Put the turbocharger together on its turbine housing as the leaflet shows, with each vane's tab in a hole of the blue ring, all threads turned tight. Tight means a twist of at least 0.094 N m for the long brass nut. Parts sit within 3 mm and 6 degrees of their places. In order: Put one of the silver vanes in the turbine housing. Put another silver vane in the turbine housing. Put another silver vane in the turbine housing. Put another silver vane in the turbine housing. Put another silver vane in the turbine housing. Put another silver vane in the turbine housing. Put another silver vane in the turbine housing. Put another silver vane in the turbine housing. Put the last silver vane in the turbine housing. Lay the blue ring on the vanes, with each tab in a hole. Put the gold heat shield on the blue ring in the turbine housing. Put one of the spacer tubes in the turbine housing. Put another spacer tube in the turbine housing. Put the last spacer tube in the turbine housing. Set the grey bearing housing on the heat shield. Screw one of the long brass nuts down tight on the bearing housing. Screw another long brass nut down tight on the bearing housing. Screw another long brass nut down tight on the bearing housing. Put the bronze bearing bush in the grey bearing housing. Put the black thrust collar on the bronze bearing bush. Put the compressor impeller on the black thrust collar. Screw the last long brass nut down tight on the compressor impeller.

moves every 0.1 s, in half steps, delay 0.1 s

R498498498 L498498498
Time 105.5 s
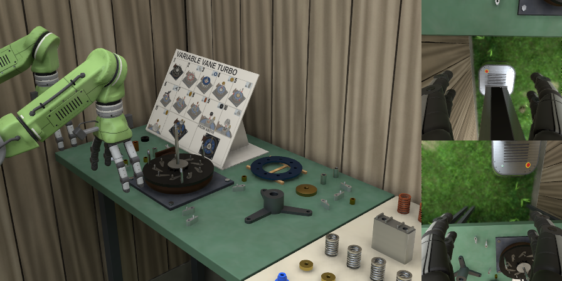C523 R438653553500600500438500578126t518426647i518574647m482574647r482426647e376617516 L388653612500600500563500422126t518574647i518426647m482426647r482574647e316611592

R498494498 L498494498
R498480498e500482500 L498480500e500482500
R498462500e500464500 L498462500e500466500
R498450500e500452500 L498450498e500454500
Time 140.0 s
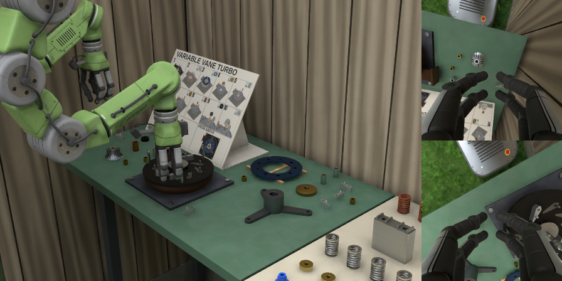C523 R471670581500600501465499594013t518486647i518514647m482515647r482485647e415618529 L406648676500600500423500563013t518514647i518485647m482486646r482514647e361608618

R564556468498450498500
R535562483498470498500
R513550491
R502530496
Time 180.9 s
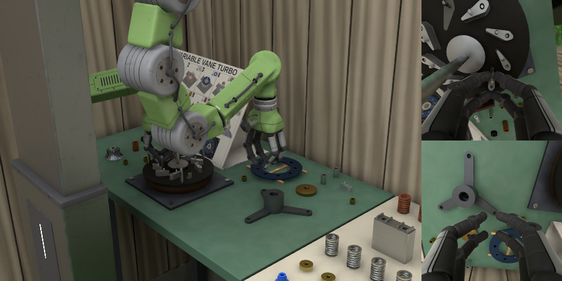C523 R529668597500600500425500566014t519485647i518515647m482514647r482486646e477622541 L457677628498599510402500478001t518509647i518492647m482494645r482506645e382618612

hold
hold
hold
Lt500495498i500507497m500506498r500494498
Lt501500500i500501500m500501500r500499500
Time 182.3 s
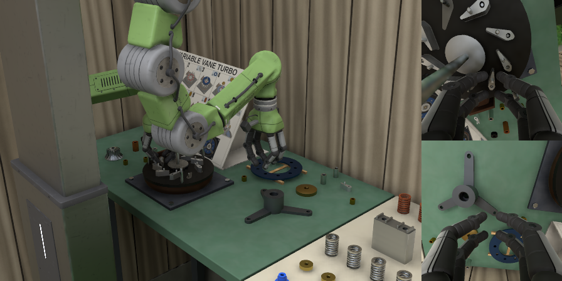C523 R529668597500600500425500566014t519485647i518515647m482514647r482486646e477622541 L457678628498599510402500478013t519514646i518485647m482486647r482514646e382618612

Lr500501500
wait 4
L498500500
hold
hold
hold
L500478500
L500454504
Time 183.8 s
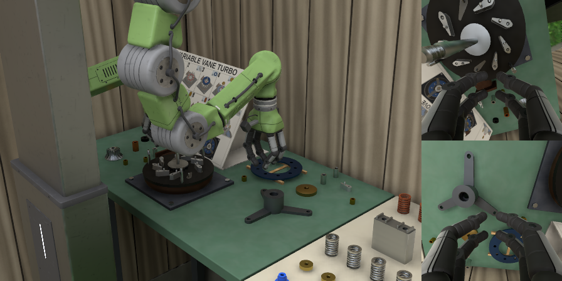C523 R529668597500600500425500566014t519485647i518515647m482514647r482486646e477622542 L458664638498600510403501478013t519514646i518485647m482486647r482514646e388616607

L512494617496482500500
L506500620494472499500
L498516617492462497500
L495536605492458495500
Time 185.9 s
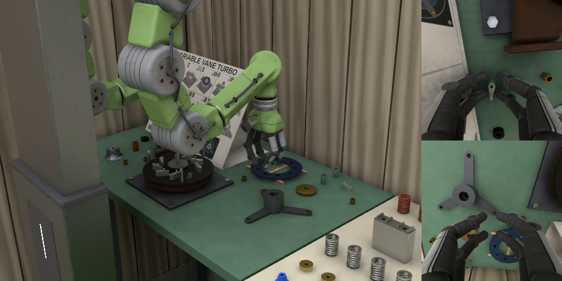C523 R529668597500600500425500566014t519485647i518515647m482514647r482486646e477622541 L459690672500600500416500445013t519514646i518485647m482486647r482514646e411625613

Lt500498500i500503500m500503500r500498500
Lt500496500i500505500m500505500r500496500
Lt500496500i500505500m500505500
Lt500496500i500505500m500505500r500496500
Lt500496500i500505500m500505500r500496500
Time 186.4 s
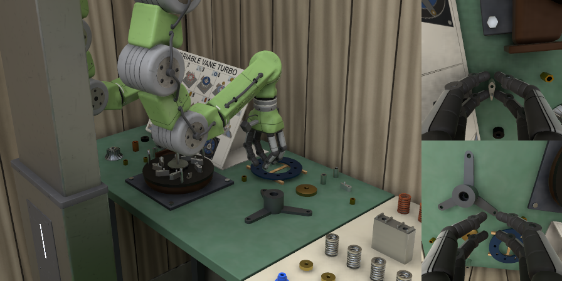C523 R529668597500600500425500566014t519485647i518515647m482514647r482486646e477622541 L459690672500600500416500445004t519510646i518490647m482490647r482511646e411625613

Lt500496500i500505500m500501500r500501500
Lt500496500i500504500m500500499r500501500
Lt500499499i500504498m500506497r500495498
Lt500496497i500508495m500511495r500489496
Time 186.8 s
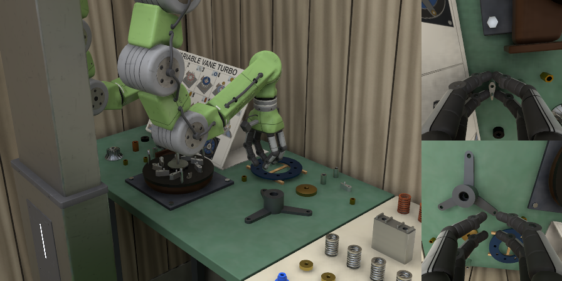C523 R529668597500600500425500566014t519485647i518515647m482514647r482486646e477622541 L459690672500600500416500445000t519507647i518494647m482491647r482511647e411625613

Lt500498498i500505497m500507498r500493498
hold
R500498502 L498494500
R513498513 L498474498
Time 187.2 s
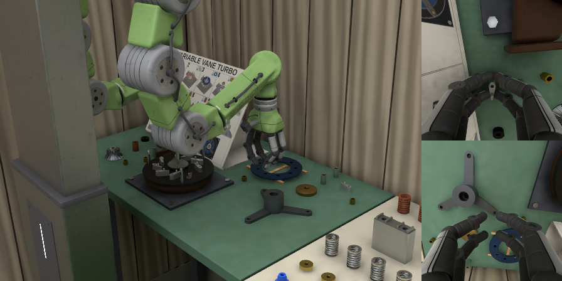C523 R529668597500600500425500566014t519485647i518515647m482514647r482486646e478622542 L459690672500600500416500445000t519507646i518495646m482492647r482510647e411625613

R526498526 L500448496
R533498531 L507418487500504500500
R529498530 L516398475500510500500
R518498519 L532400447500518500500
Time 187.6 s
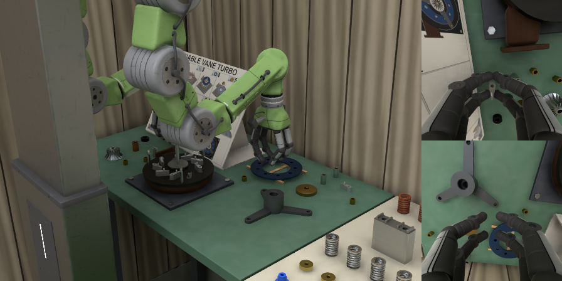C523 R535668603500600500425500566014t519485647i518515647m482514647r482486646e483621548 L461675670500600501415500448000t519507646i518495646m482492647r482510647e410623612

L545418422498524500500
L556448401498530500500
L563474390498534500500i500503499
L566492384498536500500
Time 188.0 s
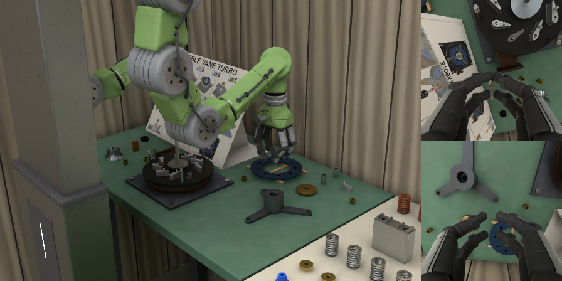C523 R536668604500600500425500566014t519485647i518515647m482514647r482486646e484621549 L471663652500600501406500466000t519507646i518495646m482492647r482510647e408620613

L568498386498536500500t500498499e511498515
R500500500 L568500386498536500500e523498516
L566500386498538498500e535500513
L564500382498538498500e545502506
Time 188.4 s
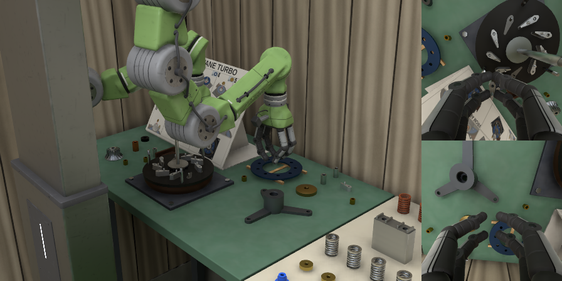C523 R536668604500600500425500566014t519485647i518515647m482514647r482486646e484621549 L485663629499600501400500491000t519507646i518494646m482492647r482510647e412620616

L554498381498536498500e544502500
L516498388496534498500e518500496
L472502404496530500500i500504498
L431516442498520500500
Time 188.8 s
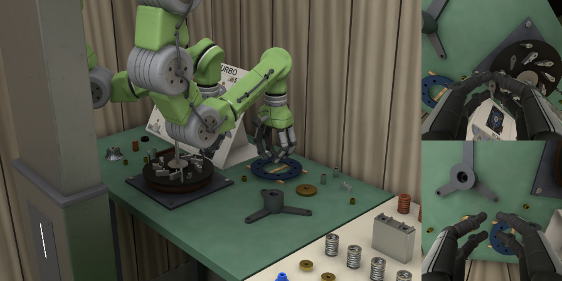C523 R536668604500600500425500566014t519485647i518515647m482514647r482486646e484621549 L490663606500600501401499514000t519507646i518494646m482492647r482510647e416620616

L414532477
L436546498
L470548501
L494532499498500500500
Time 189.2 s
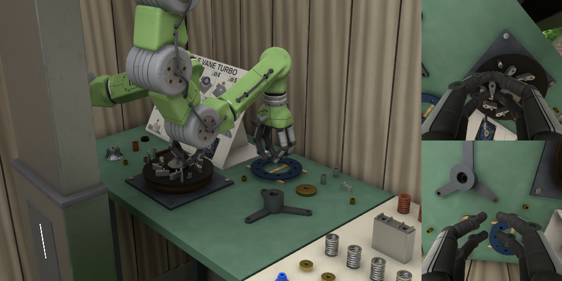C523 R535668604500600500425500566014t519485647i518515647m482514647r482486646e484621549 L477671604500600501402500518000t519508646i518495646m482492647r482510647e403622618

hold
Li500503499
L498500498
hold
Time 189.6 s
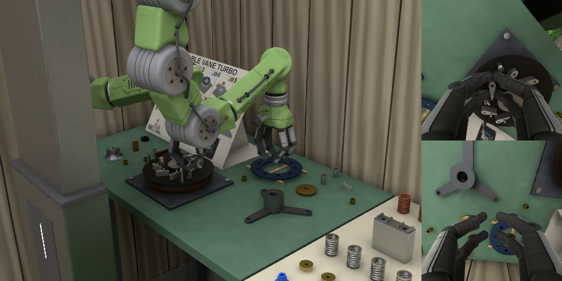C523 R536668604500600500425500566014t519485647i518515647m482514647r482486646e484621549 L478673604500600500402500518000t519508646i518494646m482492647r482510647e403622618

hold
Li500504498
hold
hold
R498498498
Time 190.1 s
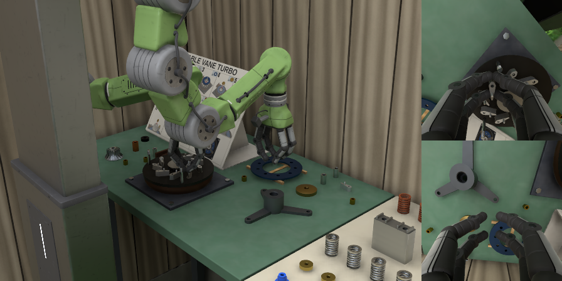C523 R536668604500600500425500566014t519485647i518515647m482514647r482486646e484621549 L477673604500600500402500518000t519508646i518495646m482492647r482510647e403622618

hold
hold
hold
R498500500 L500502500i500503499
L500504500500502500500
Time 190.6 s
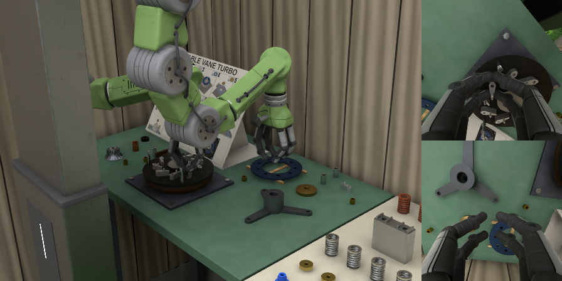C523 R536668604500600500425500566014t519485647i518515647m482514647r482486646e484621549 L478673604500600500402500518000t519508646i518495646m482492647r482510647e403622618

L500506500
L498506500
L498506500
L498508498
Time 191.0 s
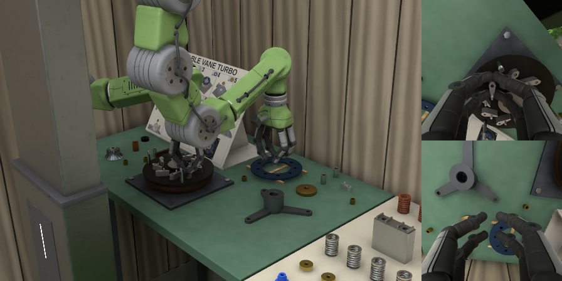C523 R536668604500600500425500566014t519485647i518515647m482514647r482486646e484621549 L478675604499600500402500519000t519508646i518494646m482492647r482510647e403622618

L498510498
L498510498
L498510498
L498512498
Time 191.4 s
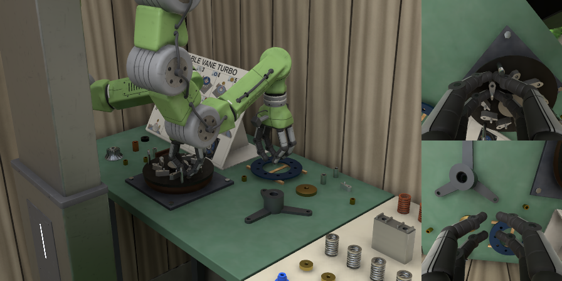C523 R536668604500600500425500566014t519485647i518515647m482514647r482486646e484621549 L478677604499600500402500519000t519508646i518494646m482492647r482510647e403623618

hold
hold
hold
hold
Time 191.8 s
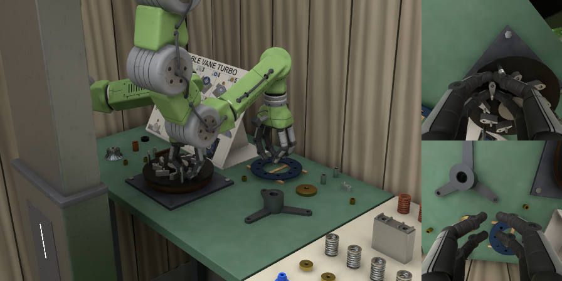C523 R536668604500600500425500566014t519485647i518515647m482514647r482486646e484621549 L478678604499600500402500519000t519508646i518494646m482492647r482510647e403623618

Lt500499500i500502499m500505498r500495498
Lt500502501i500497500m500500499r500499499
Lt500506501i500492501m500495500r500503500
Lt500506501i500492501m500494500r500504500
Lt500505500m500494500r500504500
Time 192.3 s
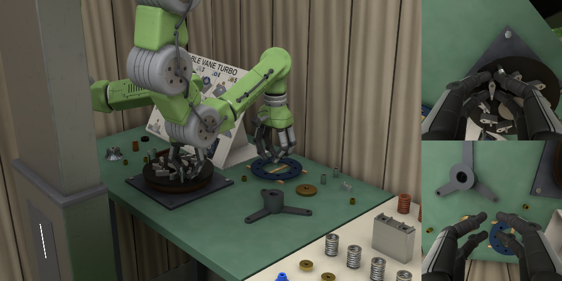C523 R536668604500600500425500566014t519485647i518515647m482514647r482486646e484621549 L478678604500600500402500519008t519513647i518489647m482488647r482513647e403623618

Li500497500m500497500r500502500
hold
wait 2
R514502497500516500500 L498474500t500503500i500496500m500497500r500503500
R534506497500536500500 L498444500t500506500i500494500m500494500r500506500
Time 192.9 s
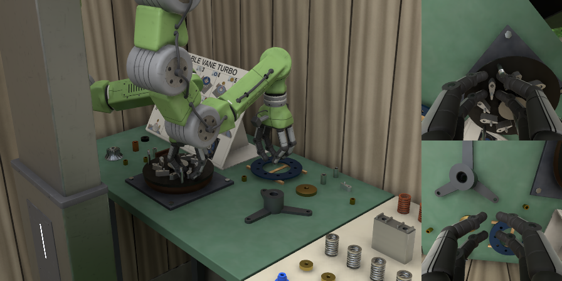C523 R536668604500600500426500567014t519485647i518515647m482514647r482486646e485621549 L478678604499600500402499519013t519515647i518486647m482485647r482515647e403623618

R558510495500558500500 L500410502
R572512494500572500500 L501390506500498500500
R582514493500582500500 L501376514500494500500
R586514495500588500500 L502378526500490502500
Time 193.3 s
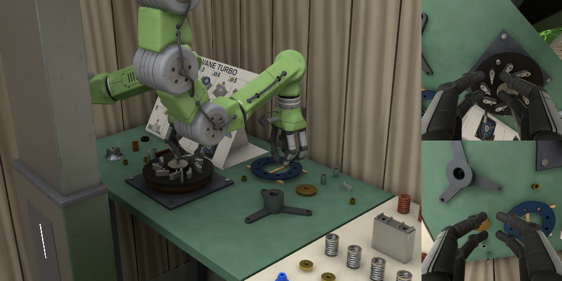C523 R548670603499600500461500592014t519485647i518515647m482514647r482486646e493621554 L478658605501600499402501518025t519521647i518480647m482480647r482520647e405617617

R588514494500590498500e533496515 L509404557500480502500e513420493
R588514492500590498500e558488523 L512438591502468502500e511428491
R588514492500590498500e562480523 L514470617502460502500e515448493
R588516494500588498500 L517490629502456500500e528466496
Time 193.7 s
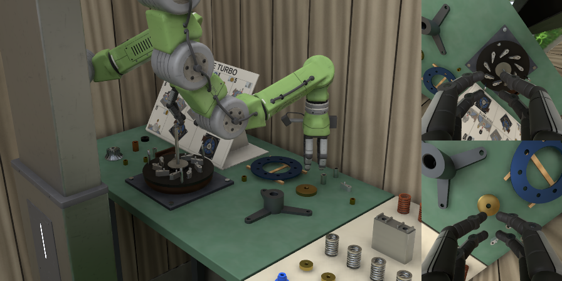C523 R567674602499600500524500597014t519485647i518515647m482514647r482486646e506618559 L480641619500600500400500501025t519521647i518480647m482479647r482520647e408604615

R582520495502584498500 L519500633502456500500
R574524496502576498500 L517500633502456500500
R552526496500554498500 L517498633502454500500e557486527
R528530498500532498500e519484506 L513498633502454500500e558490539
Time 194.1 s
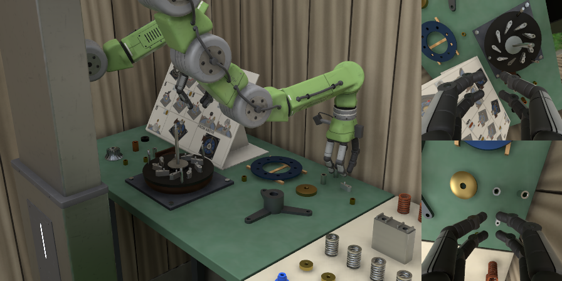C523 R584679601499600500573501569014t519485647i518515647m482514647r482486646e518612563 L484641646500600499404499471025t519521647i518480647m482479647r482520647e418601618

R508520499502514498500e510490503 L499498631504454500500e550498544
R500506498 L478498622504454500500e534502543
L436500596502458500500
R496498498 L396500569502462500500
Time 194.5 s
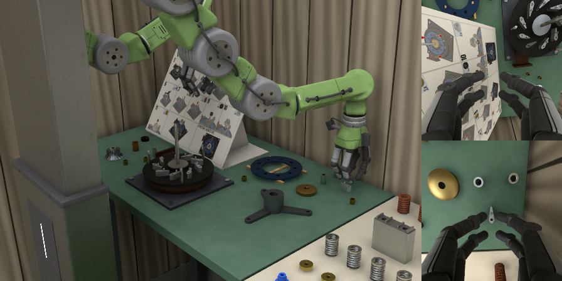C523 R586682600499600500579500561014t519485647i518515647m482514647r482486646e519611563 L484640672500600499419499442025t519521647i518480647m482479647r482520647e425600626

L374500551502466500500
L373506541502468500500
L391534535502472502500
L412570530502478502500
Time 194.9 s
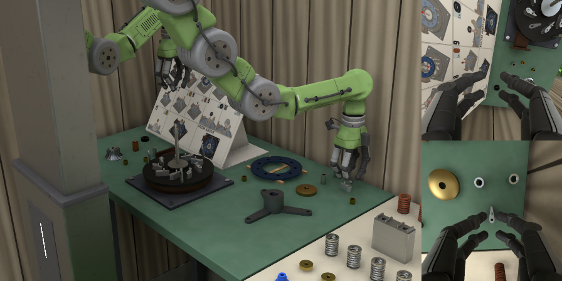C523 R586682600500600501579500561014t519485647i518515647m482514647r482486646e519611563 L459641682501600500435500424025t519521647i518480647m482479647r482520647e416602621

L443600519500486502500e487544483
L471610509500492502500
L488596503
L494570501
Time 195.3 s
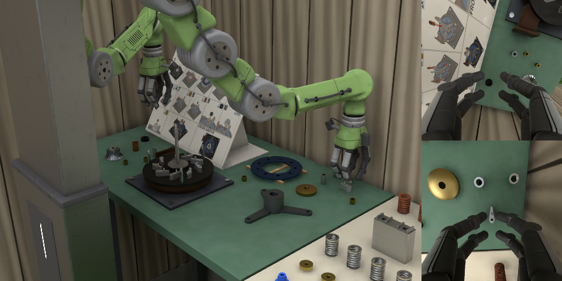C523 R586682600500600501579500562014t519485647i518515647m482514647r482486646e519612563 L449661686500600499442499419025t519521647i518480647m482479647r482521647e414611618

L496538498
hold
hold
hold
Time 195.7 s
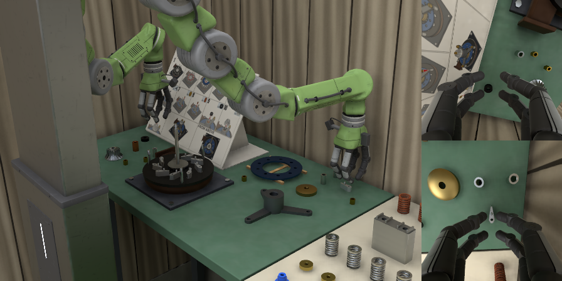C523 R586682600500600501579500562014t519485647i518515647m482514647r482486646e519612563 L449668686500600500442500418025t519521647i518480647m482479647r482521647e414613618

R500516500
R500532498
R498536498
R498530498
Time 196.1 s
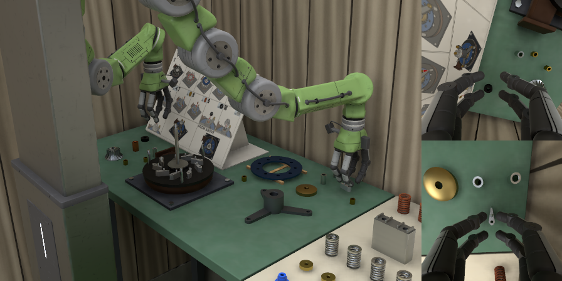C523 R586687600500600500579500561014t519485647i518515647m482514647r482486646e520611563 L449668686500600500442500418025t519521647i518480647m482479647r482521647e414613618

R498520498
hold
hold
hold
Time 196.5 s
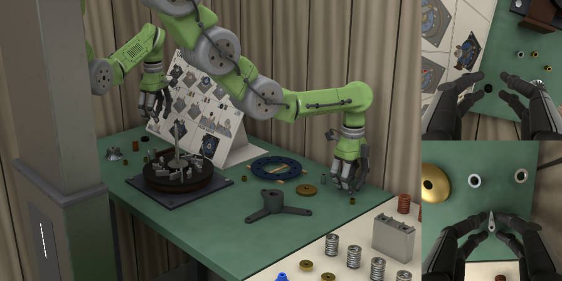C523 R586690600500600500579500561014t519485647i518515647m482514647r482486646e520611564 L449668686500600500442500418025t519521647i518480647m482479647r482521647e414613618

hold
Rt500503500i500496500m500497500r500502500
Rt500506500i500494500m500495500r500504500
Ri500494500m500495500r500504500
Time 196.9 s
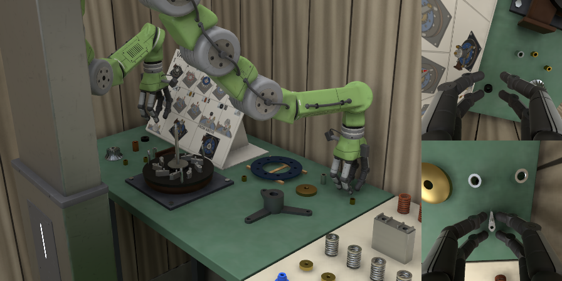C523 R586690600500600501579500561008t519488647i518512647m482512647r482487646e520611564 L449668686500600500442500418025t519521647i518480647m482479647r482521647e414613618

Rt500506500i500494499m500495500r500505500
Rt500501500i500498499m500495500r500505500
Rm500495500r500505500
Rr500505500
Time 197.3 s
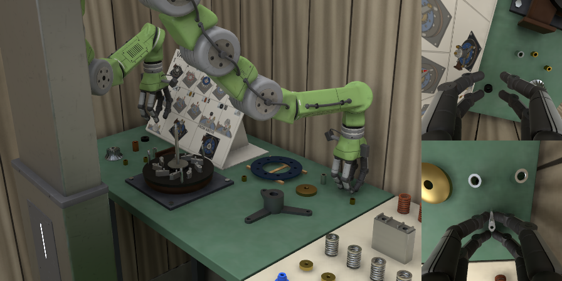C523 R586690600500600501579500562004t519490647i518510647m482507647r482492647e520611564 L449668686500600500442500418025t519521647i518480647m482479647r482521647e414613618

Rt500506498i500493498m500496498r500504498
Rt500510496i500488495m500491495r500508495
Rt500512495i500485493m500487493r500512493
Ri500485493
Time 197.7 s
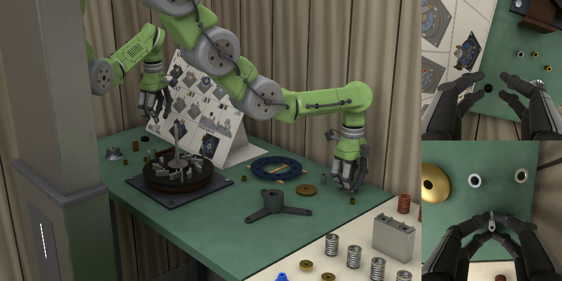C523 R586690600500600501579500561001t519492647i518509647m482505646r482494646e520611564 L449668686500600500442500418025t519521647i518480647m482479647r482521647e414613618

hold
hold
R498472500 L505488508
R496442500500498500500 L510476519
R484410503500492500500 L515464531
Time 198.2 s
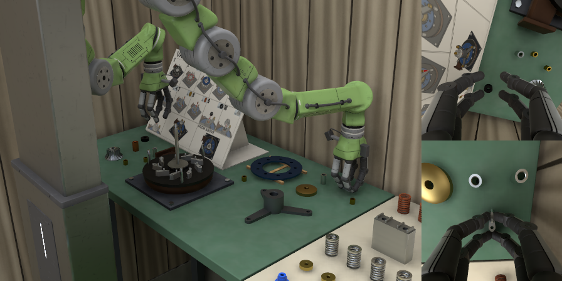C523 R586687600500600501579500562001t519492647i518509647m482505646r482494646e519612563 L450667687500600500442500418025t519521647i518480647m482479647r482521647e415612620

R466396507498484500500 L517460537
R435400518498472500500 L515462533
R406420526498458502500 L510472523
R384452530498448502500 L505484512
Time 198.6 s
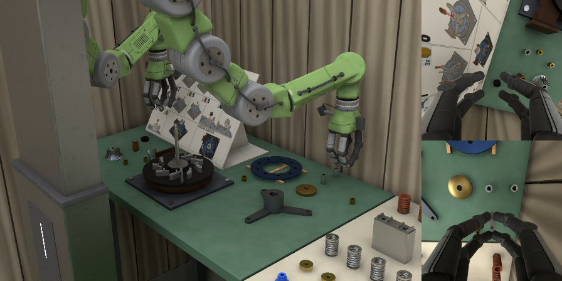C523 R577668603501600500569499573001t519492647i518509647m482505646r482494646e510615562 L453659694500600500442500418025t519521647i518480647m482479647r482521647e419610627

R374476533500442502500
R369494535498440502500
R369498535498438502500
R369500535498438502500
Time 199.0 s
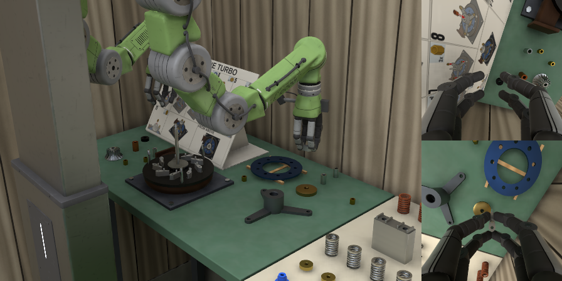C523 R552663610501600500534499594001t519492647i518509647m482505646r482494646e495620558 L454658695500600500442500418025t519521647i518480647m482479647r482521647e419609628

R369500535500440502500
R367500536500440502500
R367500536500438504500
R367500536500438504500
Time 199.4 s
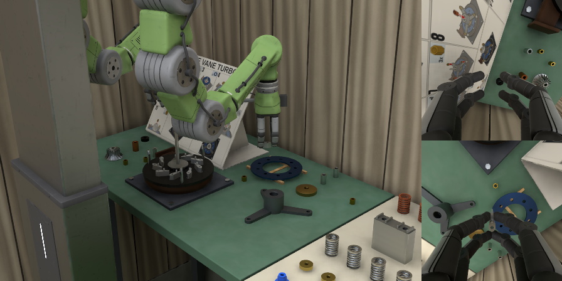C523 R525663618501600500492500600001t519492647i518509647m482505646r482494646e484622554 L454658695500600500442500418025t519521647i518480647m482479647r482521647e419609628

R369500535500438502500
R368500533500438502500
R368500533500438502500
R369500535500440502500
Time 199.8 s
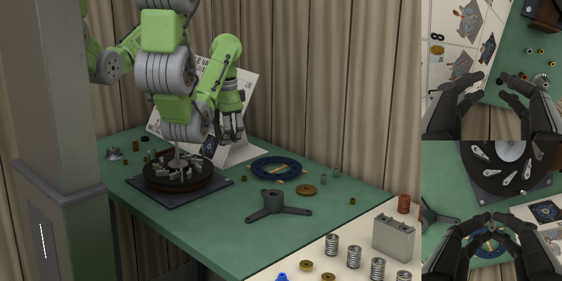C523 R498663625501600500450500587001t519492647i518509647m482505646r482494646e478622554 L454658695500600500442500418025t519521647i518480647m482479647r482521647e419609628

R371504535500440502500
R376516533500442502500
R392530527500450502500
R427542516502468504500
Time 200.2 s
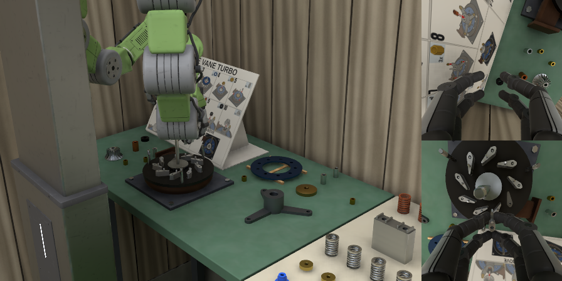C523 R473665633501600499420501560001t519492647i518509647m482505646r482494646e474621559 L454658695500600500442500418025t519521647i518480647m482479647r482521647e419609628

R464546505502484504500
R490530499
hold
R500500498
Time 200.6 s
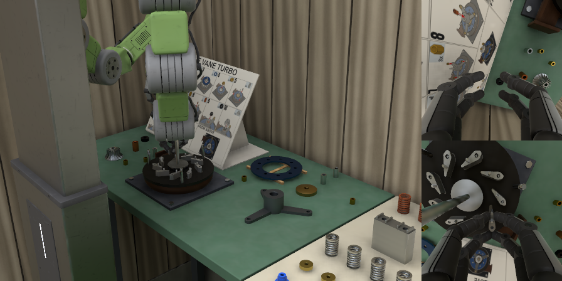C523 R466673634500600500414500550001t519492647i518509647m482505646r482494646e473623558 L454658695500600500442500418025t519521647i518480647m482479647r482521647e419609628

hold
hold
hold
R502498496
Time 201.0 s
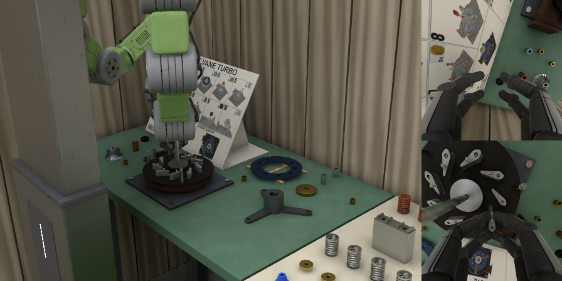C523 R466673634500600500414500551001t519492647i518509647m482505646r482494646e473623558 L454658695500600500442500418025t519521647i518480647m482479647r482521647e419609628

hold
hold
hold
R500504496500498500500
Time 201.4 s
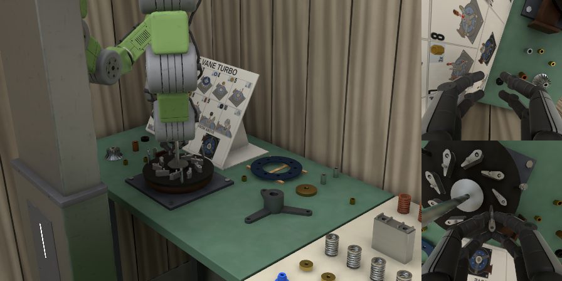C523 R467673634500600500414500551001t519492647i518509647m482505646r482494646e473623558 L454658695500600500442500418025t519521647i518480647m482479647r482521647e419609628

R499508494
R500508496500498500500
R500506498
R500506498
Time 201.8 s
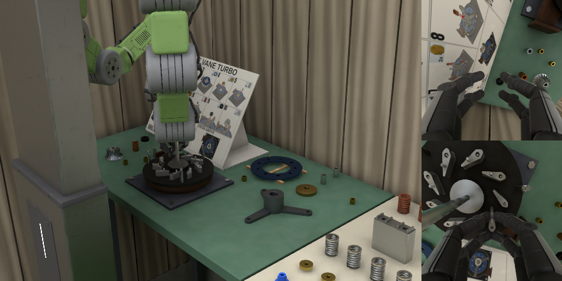C523 R467675634500600500413500549001t519492647i518509647m482505646r482494646e473623558 L454658695500600500442500418025t519521647i518480647m482479647r482521647e419609628

R500506496
R500508498
R500510498
R502512498
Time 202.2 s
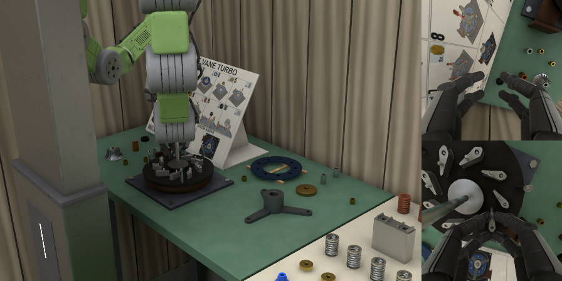C523 R467676634500600500413500549001t519492647i518509647m482505646r482494646e473623558 L454658695500600500442500418025t519521647i518480647m482479647r482521647e419609628

R500512498
R500506498
hold
hold
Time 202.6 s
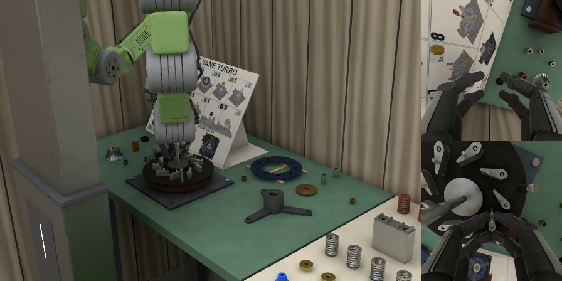C523 R467678634500600500413500549001t519492647i518509647m482505646r482494646e473624557 L454658695500600500442500418025t519521647i518480647m482479647r482521647e419609628

hold
Rt500507497i500488495m500491496r500508496
Rt500502499i500496499m500497499r500503499
Rt500499500i500501500m500501500r500499500
Rt500499500i500501500r500499500
Rt500499500i500502500m500502500r500498500
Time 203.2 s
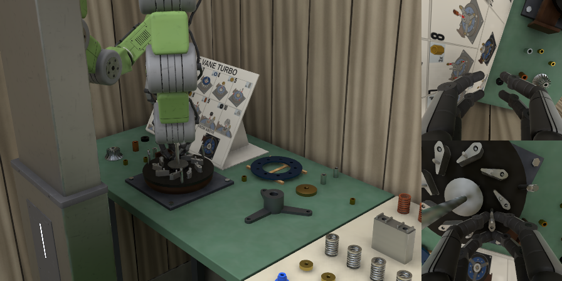C523 R467678634500600500413500549004t519491647i518511647m482507646r482492646e473624557 L454658695500600500442500418025t519521647i518480647m482479647r482521647e419609628

Rt500498500i500502500m500502500r500498500
Rt500495500i500505500m500507500r500495500
Ri500504499
Ri500502499r500496500
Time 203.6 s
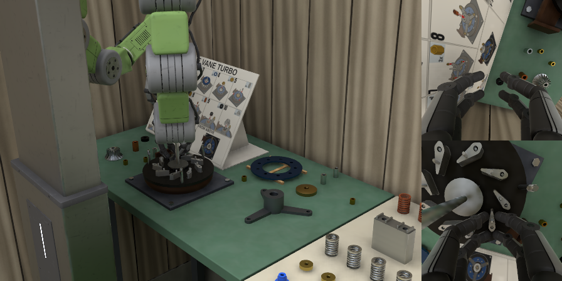C523 R467678634500600500413500549013t519486647i518515647m482512646r482488646e473624557 L454658695500600500442500418025t519521647i518480647m482479647r482521647e419609628

Rt500499499m500503500
hold
hold
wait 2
R502474498t500494500i500506500m500506500r500493500
